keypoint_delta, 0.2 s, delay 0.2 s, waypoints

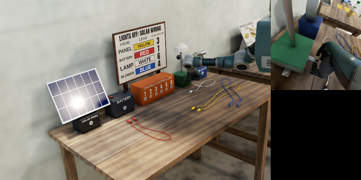R 319 732 1900, -24 94 24, 78 3 63, 13, tips 18 27 106, 17 67 108, 6 44 73, -10 39 63, -22 39 59. Base. Camera 770, -3 37 93, 100 8 0

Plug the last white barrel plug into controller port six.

R511480490495499495501500501t500500500i500500500m500500501r500500501l500500500 B500500500
